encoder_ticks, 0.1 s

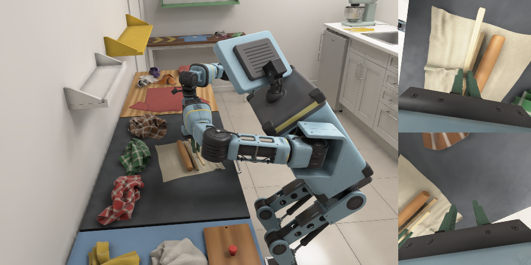R joints 149 58 -100 109 104 -96 67, 489 -306 902, 0 -2 -100, -29 -96 2, 37. L joints 133 3 -89 87 -82 92 7, 478 -63 855, -1 0 -100, 97 23 -1, 9. Torso joints 266. Base. Camera 517 1195 1600, -4 -88 -46, -100 7 -4
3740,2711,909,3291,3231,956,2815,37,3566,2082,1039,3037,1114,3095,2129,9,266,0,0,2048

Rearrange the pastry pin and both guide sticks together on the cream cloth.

3736,2735,918,3300,3229,943,2724,37,3559,2047,1034,3000,1101,3088,2099,6,266,0,0,2048
